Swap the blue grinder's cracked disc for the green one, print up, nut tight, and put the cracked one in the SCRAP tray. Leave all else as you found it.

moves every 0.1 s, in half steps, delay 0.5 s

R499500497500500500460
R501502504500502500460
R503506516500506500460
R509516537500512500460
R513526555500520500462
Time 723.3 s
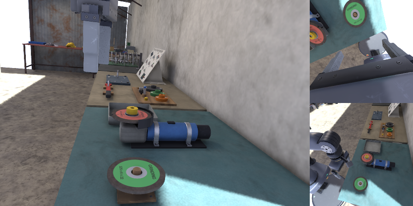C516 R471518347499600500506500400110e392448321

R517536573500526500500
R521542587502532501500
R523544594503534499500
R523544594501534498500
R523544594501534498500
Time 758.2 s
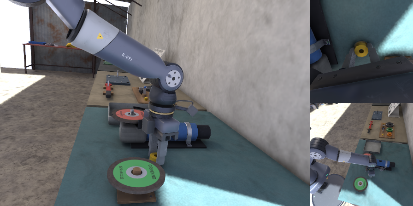C516 R504582381500600500547500412039e439482347

R499490497
R499478497
R499460497
R496446499
R496436499501502498500
R494432500501504496500
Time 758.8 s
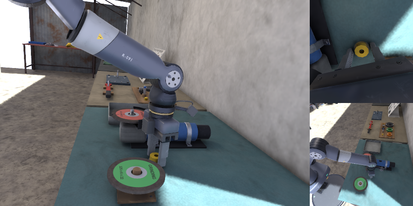C516 R505581381500600500547500412050e439482347

R487440500505508491500
R483452501508514488490
R477464501512520483500
R474476502516522478500
R470480502518524477500
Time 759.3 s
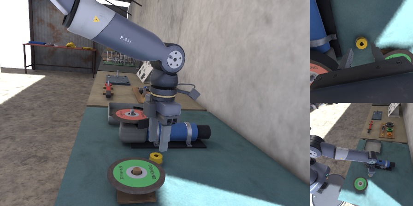C516 R504567381501600500546500411050e434476345

R470480502520524479500
R470480502522524480500
R470480502524524479500
R470480502524522479500
R472480503523520480500
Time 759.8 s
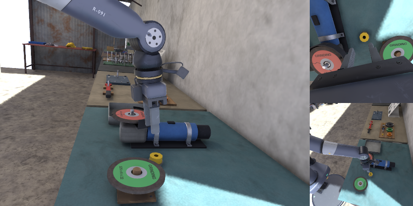C516 R498559382519597511529505404040e420463340

R472480503527520482500
R470480502529520482500
R470480502529518484500
R469482504530518485500
R473486506532516486500
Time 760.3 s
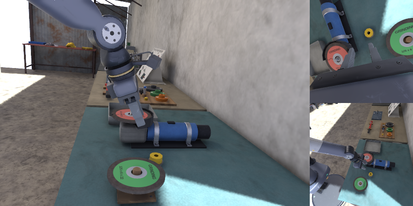C516 R490554383542588524510522403040e406454334

R474492508532516487500
R477502511533516490500
R480510514535514491500
R482514517538512494500
R482514517537512496500
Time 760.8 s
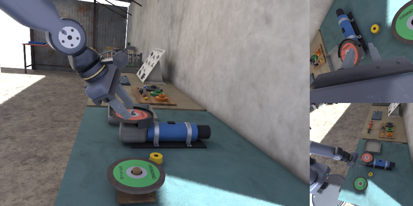C516 R482549385559571538499548412040e396450329

R482516517537512498500
R482516515537510498500
R482516515539508498500
R482516515539508498500
R480516516538506500500
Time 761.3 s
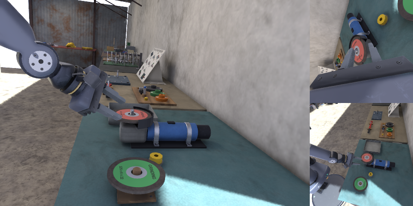C516 R477552389570551550492575434040e398451332

R480514514538504500500
R483512513534502499500
R486512510530502500500
R489508507521500501500
R492504504513500500500
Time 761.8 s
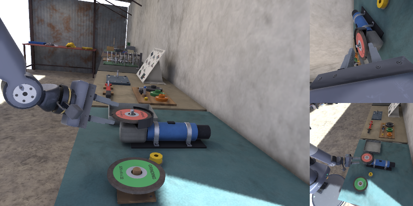C516 R472557393575532558488593465040e408458343

R496500501506500500500
hold
hold
R506502502503500497484
R511504506506500494500
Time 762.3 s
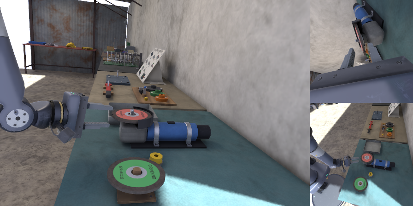C516 R468559396576517563487598488040e416466352

R517506512508500488500
R524506517511500485500
R527506520510500489500
R527504520508500490500
R520500515506500494500
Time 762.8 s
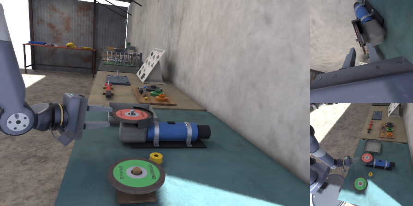C516 R469560397576514564489599491025e419468354

R513500511504500495500
R505498504
hold
R499498497502500501476
hold
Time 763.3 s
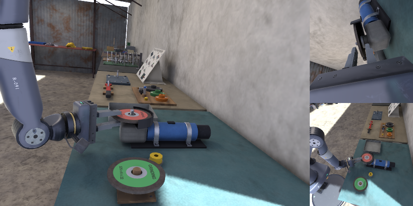C516 R476562403577501564499600499024e426477360

R499498497500500500500
hold
hold
hold
hold
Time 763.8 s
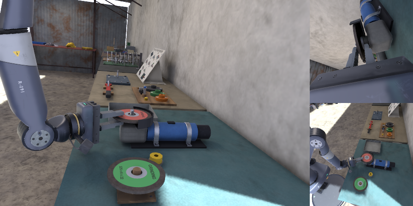C516 R477562403577500564500600500011e426478360

hold
R499498497
R499492497
R499482497
R499472497
R498462499
R499454502500500500500
R498452512497496503500
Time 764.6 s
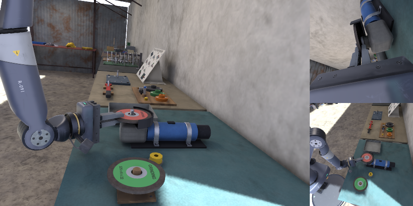C516 R477561403577500564500600500006e426477360

R495456528496494507500
R492468548492492510500
R490478568487488514500
R491488583482486517500
R492494592480486521500
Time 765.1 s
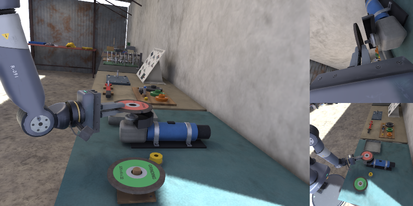C516 R477551405576502565498600498006e418468354

R496502594481486519500
R502508594482488517500
R512518597482488515500
R517522594483490513500
R520524591485492514500
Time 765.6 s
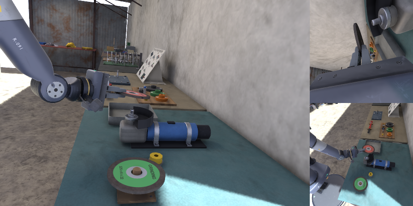C516 R475547425567523571484597483006e407461351

R518524591485492512500
R517522580489494509500
R514518566491496508500
R507512547494496504500
R505508529497498503500
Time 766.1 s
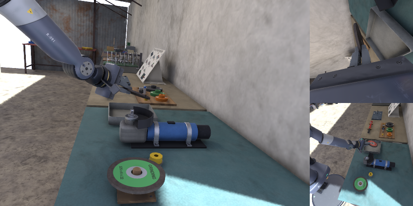C516 R478552451554545571473589464006e409467361

R503502510
hold
R501498498501500498500
hold
R499498497
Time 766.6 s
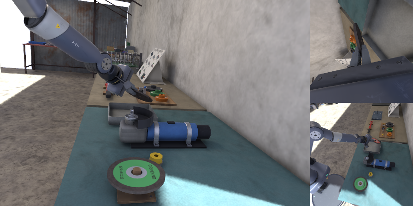C516 R481557468548555568468584455006e413477371

hold
hold
R499506497
R499518497500500500500
R499532497
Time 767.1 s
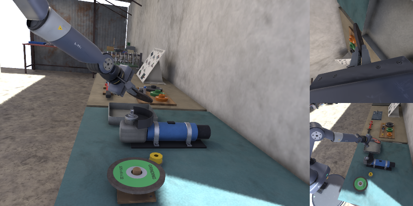C516 R482557468548555568469584455006e413477371

R501540498
R501540498
R499528497
R499516496
R499508497500500500511
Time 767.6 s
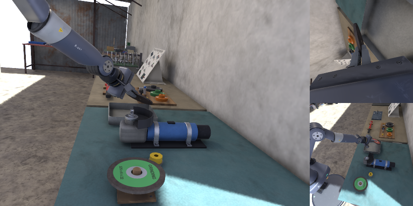C516 R481561468548555568468584455006e414479372

hold
R499498497
hold
R499498496500500500513
R493504489495500503500
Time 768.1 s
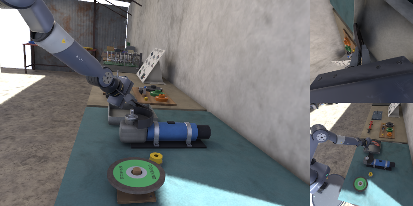C516 R482569468548555568468583455006e416483375

R487512481489500507500
R483524475486500510500
R480532472484500511500
R480524472486500510500
R484508478491500508500
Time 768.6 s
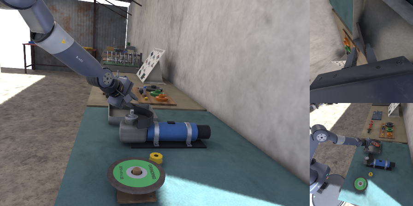C516 R481569468548557567468582454030e416482374

R489498484
R494490487
R496490492
hold
hold
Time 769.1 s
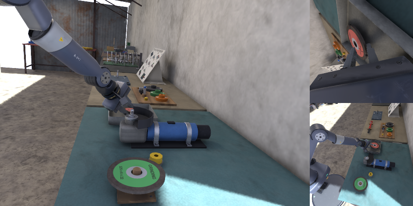C516 R476575461542568560461573444030e415481373

hold
R497490495
R496478492
R493466483
R491458471501500496520
R489458450502500494500
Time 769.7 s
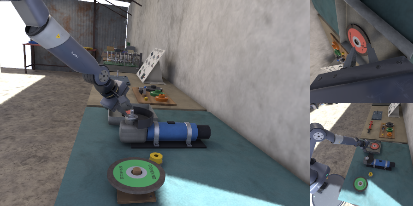C516 R476574460542569559460573444030e414479372

R487462432503500491500
R487474413504500489500
R487484403504502487500
R488490397505502485500
R490492393507502485500
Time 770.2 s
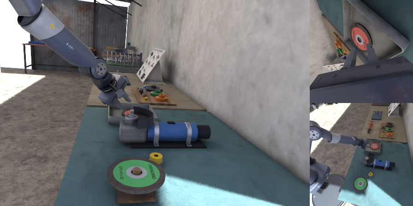C516 R474566453543567560462574444039e411471366

R490492393507502485500
R489492395506502487500
R488490397508504488500
R489492395510506489500
R492496394510508489500
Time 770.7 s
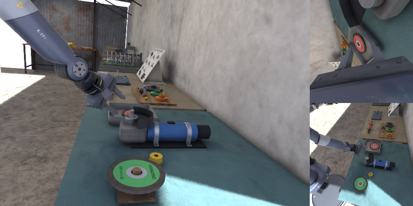C516 R470562427552558562471581449050e406460352

R497500396510510489500
R502506395510514489500
R507510393511516491500
R510512396513516492500
R512516394513520492500
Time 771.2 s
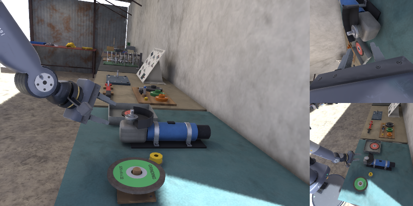C516 R467560399561546565479588457050e405455340

R513516393515522492500
R513516393517522493500
R513516399517524493500
R514518408517524493500
R514518429515518494500
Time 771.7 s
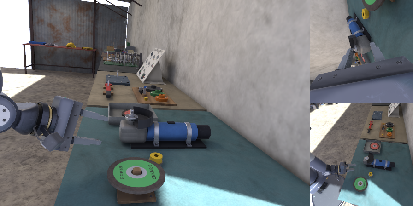C516 R469563370574533559482594470050e418459332

R513520449510514495500
R511516474506508496500
R510512491
hold
hold
